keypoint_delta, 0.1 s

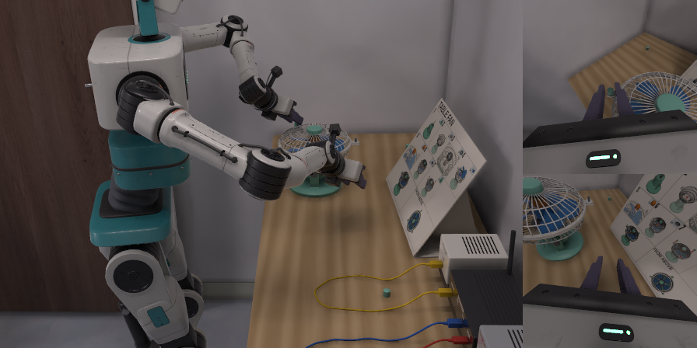R 216 801 1502, 42 64 64, 84 0 -54, 34. L 69 736 1811, 47 62 63, 80 0 -60, 24. Base. Camera 917, -2 45 89, 100 5 0

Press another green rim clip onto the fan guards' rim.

R499504461501500499501500498 L507480507507499492502499500 B500500500
